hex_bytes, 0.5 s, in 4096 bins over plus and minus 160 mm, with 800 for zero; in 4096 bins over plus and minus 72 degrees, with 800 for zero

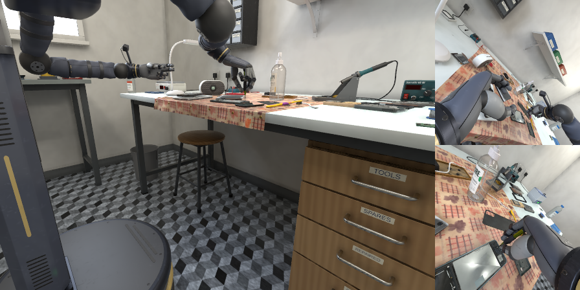R 105 39 887, 18 98 1, 98 -18 -9, 6, tips 15 36 124, 24 57 125, 6 58 125, -10 40 65, -21 39 59. L -229 -49 1072, 85 0 -53, -53 0 -85, 35, tips 15 -22 124, 24 -72 125, 6 -72 125, -10 -40 66, -22 -39 59. Base. Camera 856, 0 29 96, 100 0 0

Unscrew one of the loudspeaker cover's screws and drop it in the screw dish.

7FE80580380681D774FFF8138847D17F47B87E37FA7D67EA8017FF7CD8068077D1800800800800800800A3C800800800800800800800800800800800800800800800800800800
